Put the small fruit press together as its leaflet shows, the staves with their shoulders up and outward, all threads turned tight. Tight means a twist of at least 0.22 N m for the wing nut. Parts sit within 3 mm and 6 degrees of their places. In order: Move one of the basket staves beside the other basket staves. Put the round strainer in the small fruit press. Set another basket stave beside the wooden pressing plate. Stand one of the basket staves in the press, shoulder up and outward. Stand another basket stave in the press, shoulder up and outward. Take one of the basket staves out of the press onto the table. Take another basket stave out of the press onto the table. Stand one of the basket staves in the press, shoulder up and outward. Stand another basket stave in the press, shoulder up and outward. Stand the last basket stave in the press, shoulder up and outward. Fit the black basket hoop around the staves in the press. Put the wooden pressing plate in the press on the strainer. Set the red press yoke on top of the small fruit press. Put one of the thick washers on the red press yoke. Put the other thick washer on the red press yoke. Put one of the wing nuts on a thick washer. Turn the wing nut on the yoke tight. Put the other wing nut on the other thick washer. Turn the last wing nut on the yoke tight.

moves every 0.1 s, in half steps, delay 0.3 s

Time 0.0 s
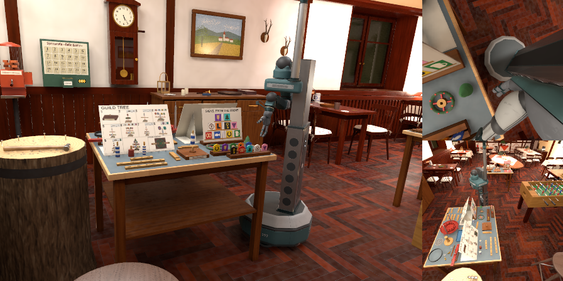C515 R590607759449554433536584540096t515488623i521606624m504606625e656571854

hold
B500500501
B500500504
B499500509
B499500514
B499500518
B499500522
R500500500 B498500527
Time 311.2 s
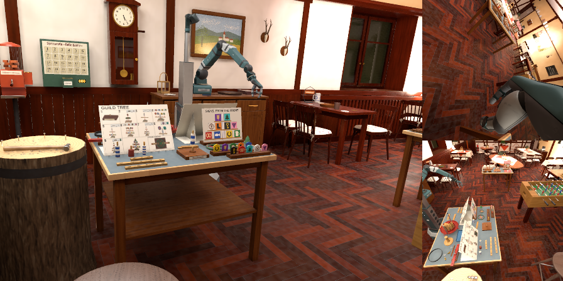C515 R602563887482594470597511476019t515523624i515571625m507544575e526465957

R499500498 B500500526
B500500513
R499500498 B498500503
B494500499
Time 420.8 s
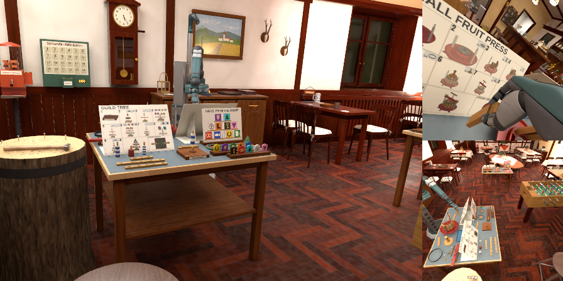C515 R474592816504600500493501400011t515529624i515565625m506544563e471482911

R437490482500512500500
R437490484500510500500
R438490488498510501500
R437492491498510501500
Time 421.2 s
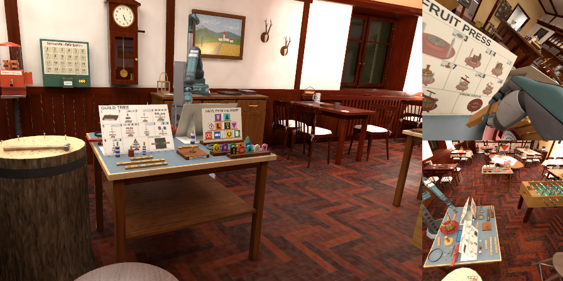C515 R461590811505600500485500401011t515529624i515565625m506544563e465484910

R438492488500510500500
R439492490500510500500
R447492493500510500500
R455492495500508500500
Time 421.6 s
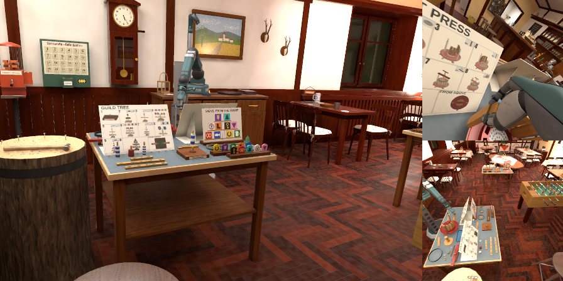C515 R448588808505600499477500403011t515529624i515565625m506544563e460486910

R467494496498506501500
R477496498498504501500
R487498500
R493498499
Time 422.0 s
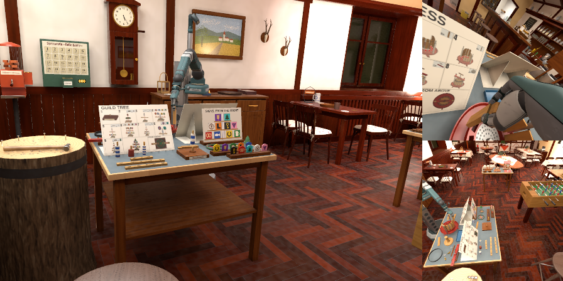C515 R438586806505600499471500404011t515529624i515565625m506544563e456488909

hold
R498500501
hold
hold
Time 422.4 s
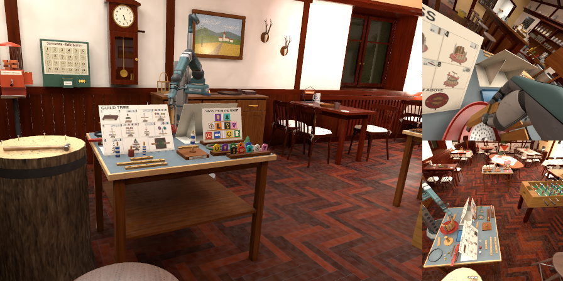C515 R435586806505600498470499405011t515529624i515565625m506544563e455489909

hold
R499504503504494504500
R496508504508488507500
R494512505510482511500
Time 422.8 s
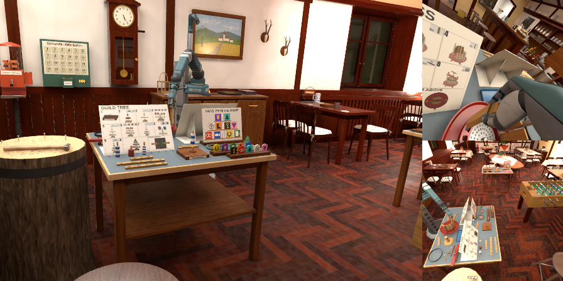C515 R435586806505600498470500405011t515529624i515565625m506544563e455489909

R492514506513478513500
R492514506513476513500
R492514506511478513500t502509498m500501499
R495520507509482509500
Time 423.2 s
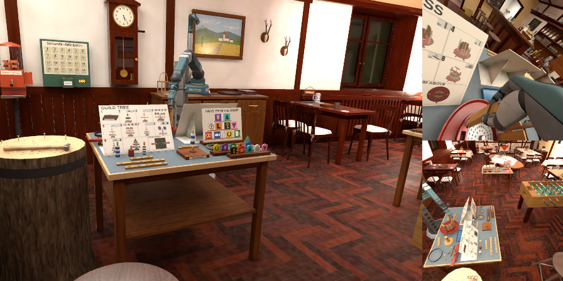C515 R434588807498600504480504402011t515529624i515565625m506544563e455491908

R496522504505488506500
R499524503504494503500
R501526502
R500516500
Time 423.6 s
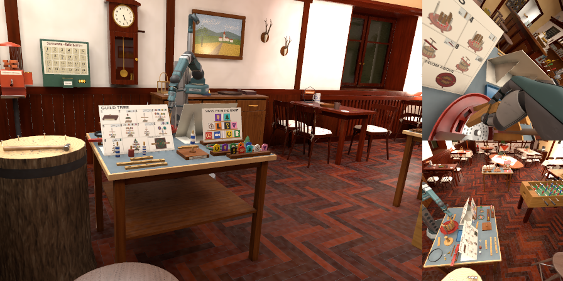C515 R432592809489599511494510401011t516529624i515565625m506545563e454494907

R504506500
R518506500499500498500
R533510499
R539512498500500496500
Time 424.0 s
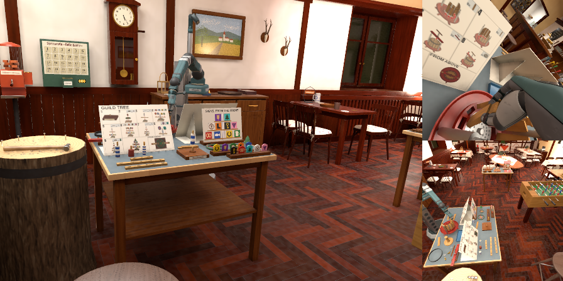C515 R432596809488599512496511401011t516529624i515565625m506545562e454497906

R535508498
R518486500499502498500
R503464501496504497500
R493460499491512495500
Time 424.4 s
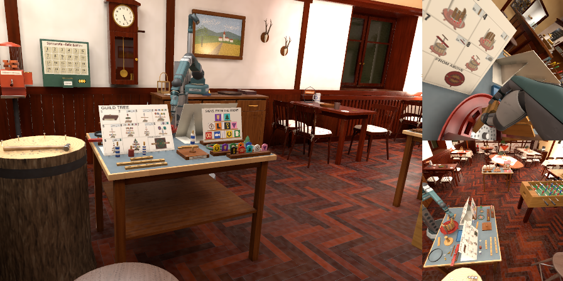C515 R438598809490599512496511401011t516529624i515565625m506545562e457497905

R490468498487520491500
R489472496482526486500
R490476498480526487500
R491480500484520490500
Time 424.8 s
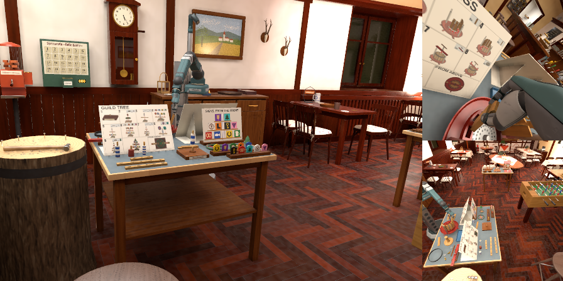C515 R439592808494600507490507401011t516529624i515565625m506545562e457491908

R493486499489514492500
R496492497493508495500
R497498499496504497500
R498498501
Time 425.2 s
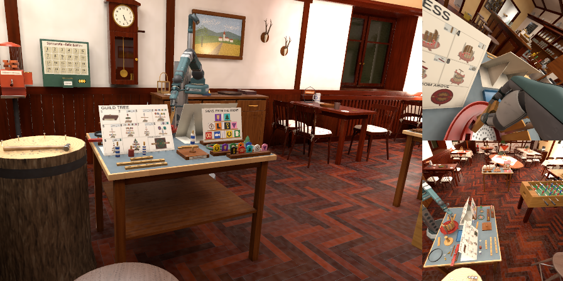C515 R437587808503600496473496404011t516529624i515565625m506545562e456487910

hold
R500500500500500500500t499509498
R500500500
hold
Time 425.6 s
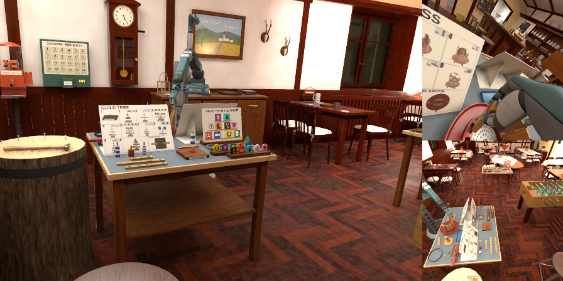C515 R437587807504600493470495405011t516529624i515565625m506545562e456486910

hold
hold
R501496493505500497500
R499490485512500496500
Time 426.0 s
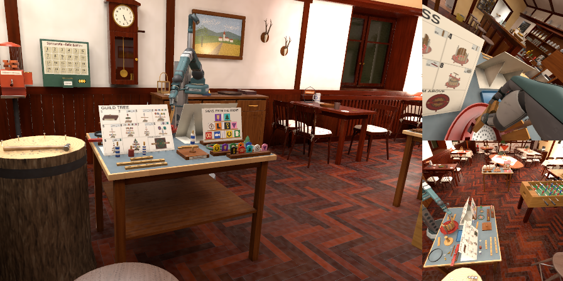C515 R437587807504600493470495405011t515529624i515565625m506545562e456486910

R498488479516500497500
R497486477518500496500
R499488480514500497500
R499492489510500497500
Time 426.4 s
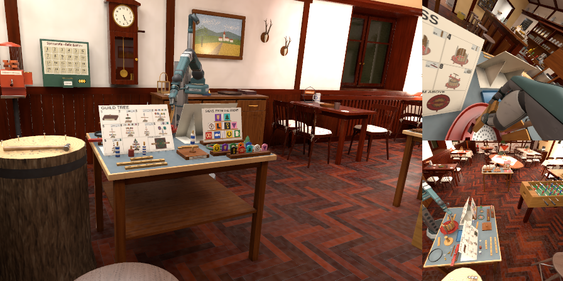C515 R437585805506600499470501405011t515529624i515565625m506545562e456490909

R499494494
R500498496502500499500
R501498497
hold
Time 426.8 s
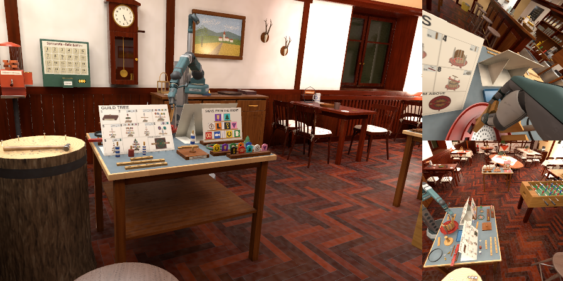C515 R437583802508599509470511405011t515529624i515565625m506545562e456495906

hold
hold
R498500501502500499500
hold
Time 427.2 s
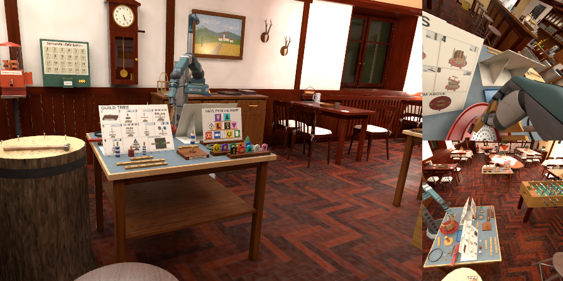C515 R437583802508599509470511405011t515529624i515565625m506545562e456496906

R500500500t501509498
hold
R500502500
R499512503
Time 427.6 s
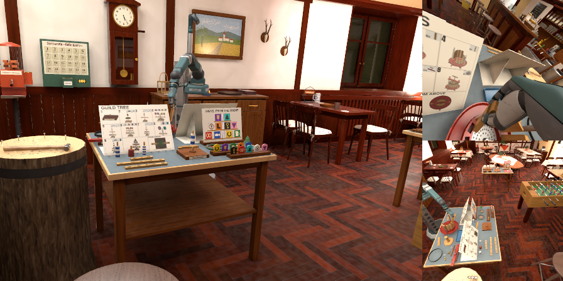C515 R437583802509599510470512405011t515529624i515565625m506545562e455496906

R500524504
R500530504
R500530504
R499528503
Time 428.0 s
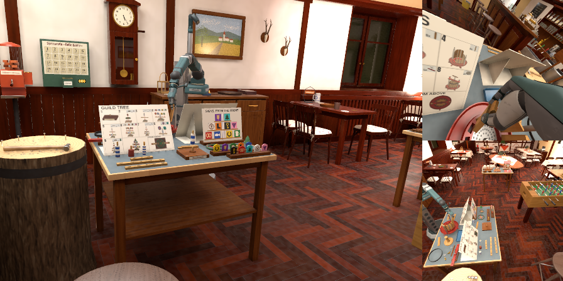C515 R437585802509599510470512405011t515529624i515565625m506545562e455497905

R499526503
R498520501
R497514499
R497506499
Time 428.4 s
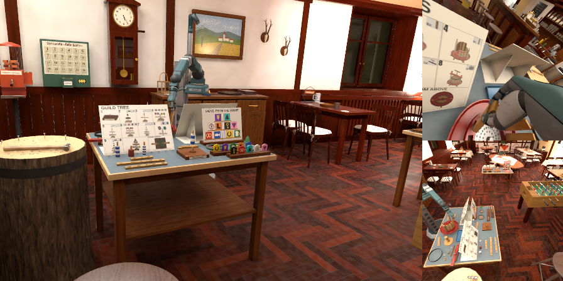C515 R437591803509599510470512405011t515529624i515565625m506545562e455500904

hold
R503500496
R505500493
R504504494
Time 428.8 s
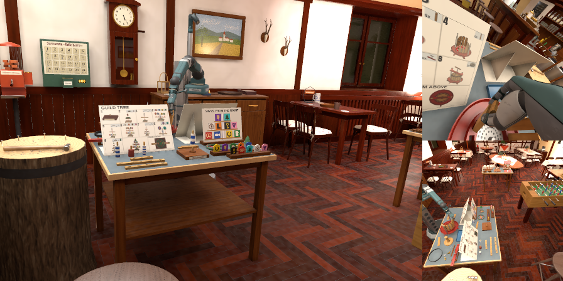C515 R436594802508599510470512405011t515529624i515565625m506545562e455501904

R499504498
R498504501
R498504501498500501500
R493504508495500503500
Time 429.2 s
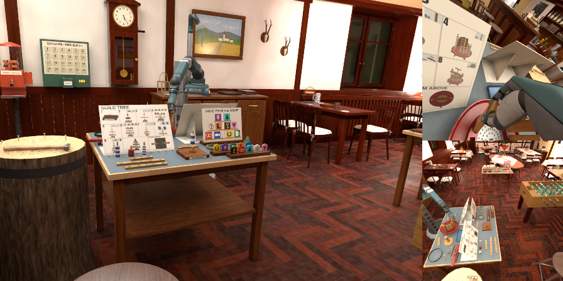C515 R437595801509599510470512405011t515529624i515565625m506545562e455503903

R484504517493500504500
R485504519493500504500
R492504515493500504500
R495504509
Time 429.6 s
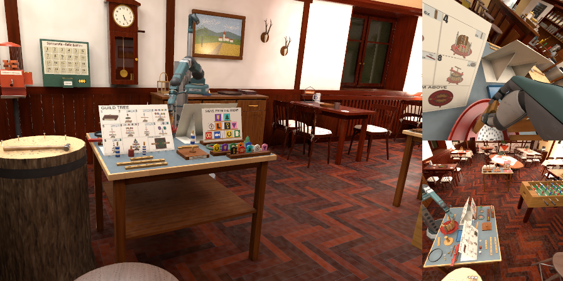C515 R436595802508599507470509405011t515529624i515565625m506545562e454500904

R498502505498500501500
hold
hold
R498500501
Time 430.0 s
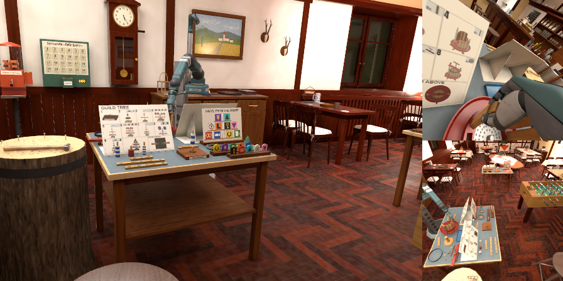C515 R434597805506600503470505405011t515529624i515565625m506545562e454497906

hold
hold
hold
hold
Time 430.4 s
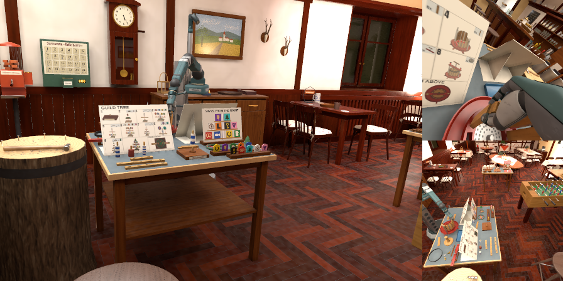C515 R434597805506600503470505405011t515529624i515565625m506545562e454497906

hold
hold
R498498501
hold
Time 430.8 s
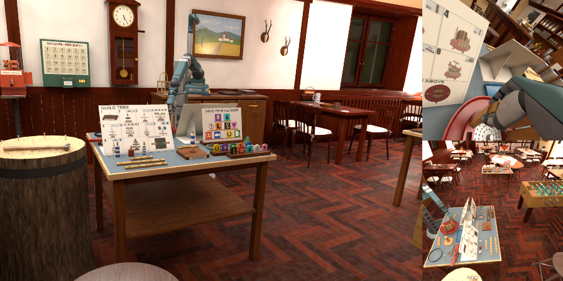C515 R433597805506600503470505405011t515529624i515565625m506545562e454497906

hold
hold
R501500506495500503500
R501500511490500503500t501507498i501493498
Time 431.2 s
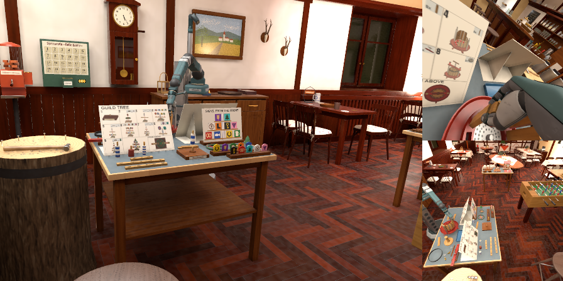C515 R433596805506600503470505405011t515529624i515565625m506545562e454497906

R500500509t500502500i500498500
Rt500499500i500501500
R500500500t500497500i500503500
Rt500497500i500503500
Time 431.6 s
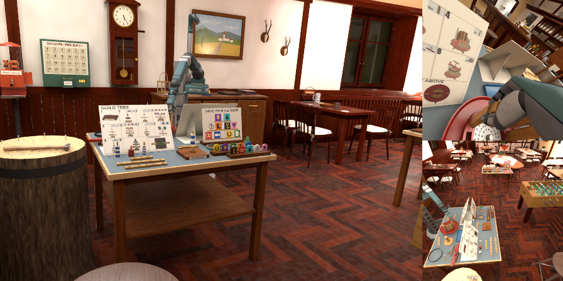C515 R433597806504600499470500405011t515529624i515565625m506545562e454495907

hold
Ri500501500m500499503
Rm500498507
Rm500498507
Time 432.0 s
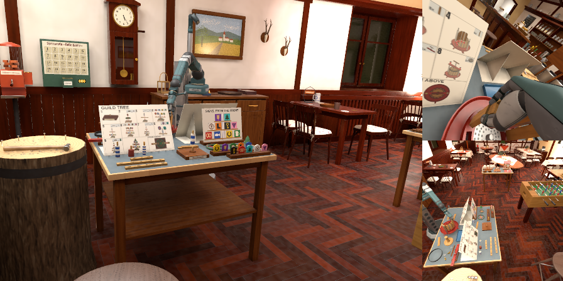C515 R433596806504600499470500405016t515526625i515568626m506545562e454495907

Rm500498505
Rm500499504
hold
hold
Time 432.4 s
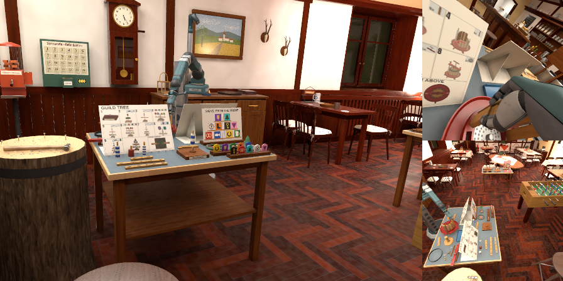C515 R433596806504600499470500405016t515525625i515569626m506543569e454495907

Rm500501502
hold
hold
R503478501t500499500m500501502
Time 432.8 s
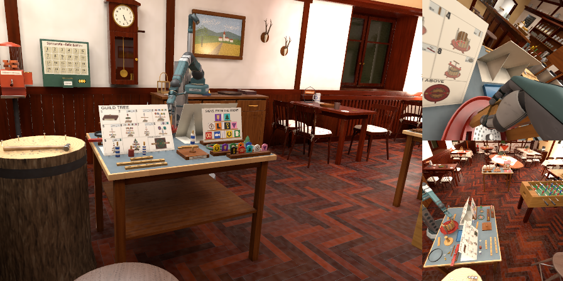C515 R433597806504600499470500405015t515525625i515569626m506542572e454495907

R509460500t500498500i500501500
R527466505499498498500
R548488512499496498500
R567516518498494496500
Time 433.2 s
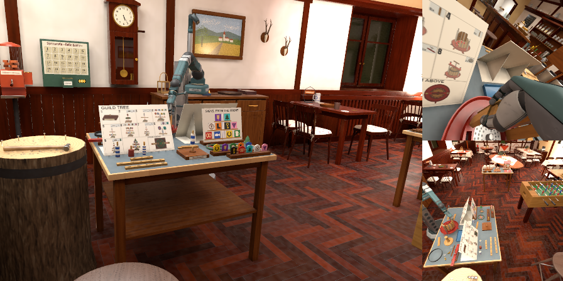C515 R434593806505600499470500405016t515525625i515569626m506543574e454492908

R579542524498494496500
R584552530498494496500
R583550537499494494500
R582546549499496494500
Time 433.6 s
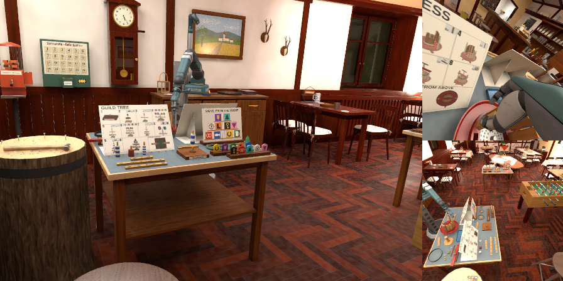C515 R445593810506600498473500404019t515523625i515570626m506544574e460488909

R578542559499496494500
R573538567498494496500
R568534571500496496500
R563528578499496494500
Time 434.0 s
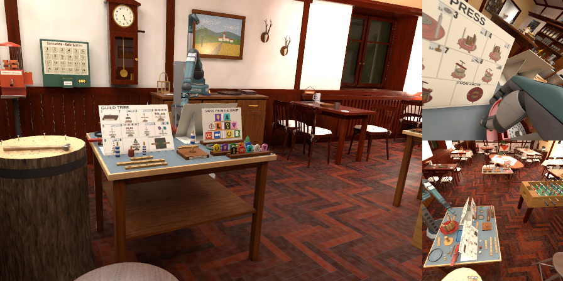C515 R462604819510599497477500403019t515523625i515570626m506544574e466486909

R559526583499496494500
R556526586500496496500
R552526588500496496500
R547526591500496496500
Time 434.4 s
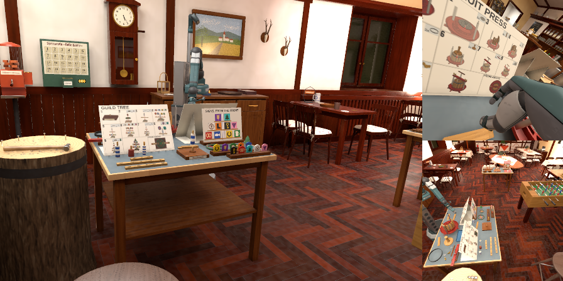C515 R476611836514599496480499402019t515523625i515570626m506544574e472483911

R545526591499498494500
R542526593501498493500
R537526593502496495500
R533526595500496496500
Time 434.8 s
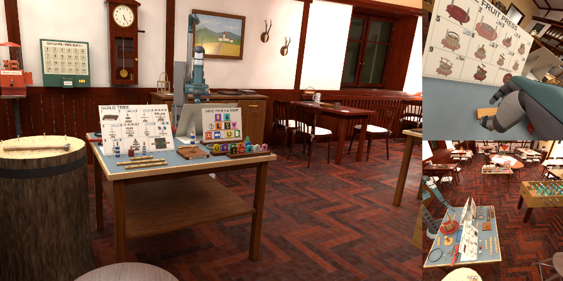C515 R486616855517598496483499402019t515523625i515570626m506544574e477481912

R531526594499498494500
R525522582502498495500
R517518565501498497500
R510512538
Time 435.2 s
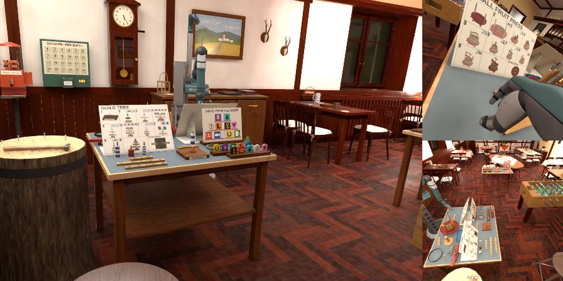C515 R492622876521598496485499401019t515523625i515570626m506544574e482484910

hold
R503500501502500499500
hold
hold
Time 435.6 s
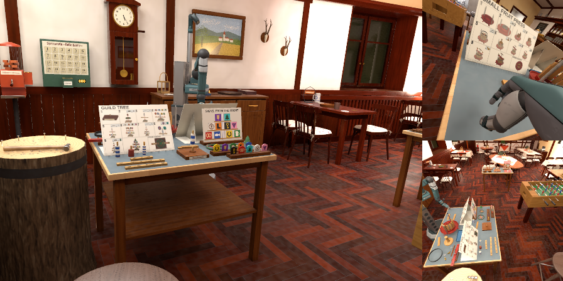C515 R495625887523597496486500401019t515523625i515570626m506544574e485487909

R500500500
B500500507
B500500519
B500500533
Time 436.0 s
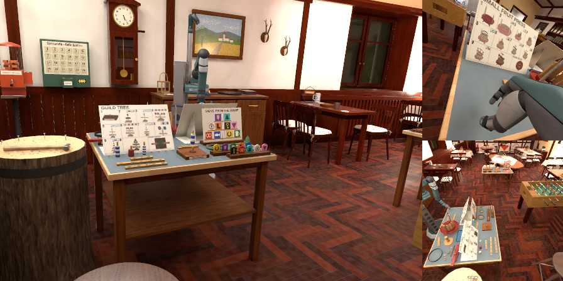C515 R495625887524597497486500401019t515523625i515570626m506544574e485487909

R501500502 B500500545
B500500556
B500500565
R502500499 B500500571
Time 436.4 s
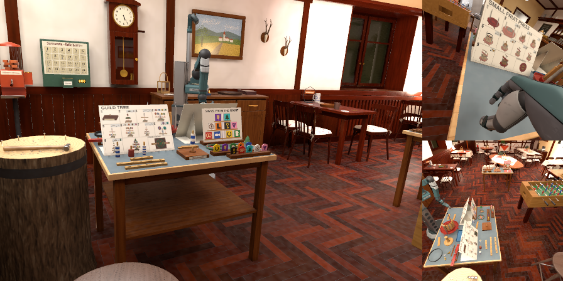C515 R502625890524597498492500400019t515523625i515570626m506544574e492487912

B500500575
B500500576
B500500574
B500500569
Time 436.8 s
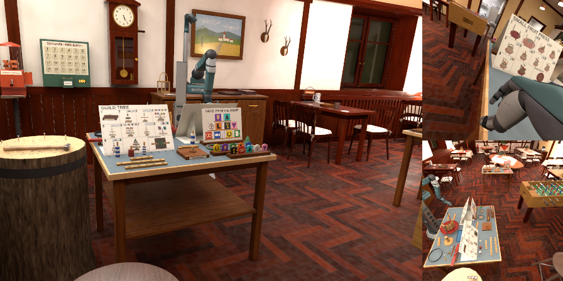C515 R520625900524597503512500401019t515523625i515570626m506544574e506487921

B500500562
B500500553
B500500543
B500500530
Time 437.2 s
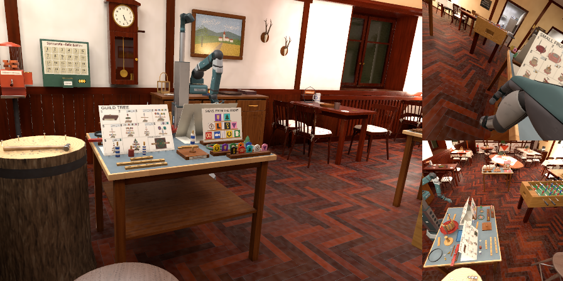C515 R537625916523597508533500406019t515523625i515570626m506544574e518487932

R500500500 B500500516
R497500499 B498500504
B493500499
B485500499
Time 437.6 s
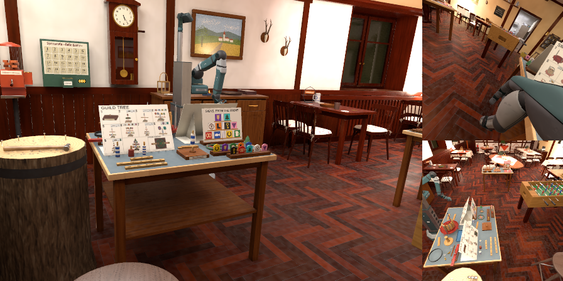C515 R544625925521597511544500410019t515523625i515570626m506544574e523487938

B476500499
B468500499
B461500499
B455500499
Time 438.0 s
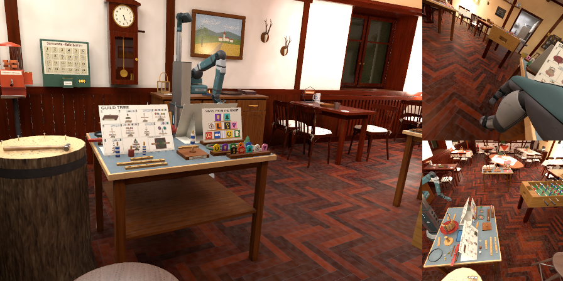C515 R540625923521597511544500410019t515523625i515570626m506544574e518487935

B448500500
B442500500
B438500499
B435500499
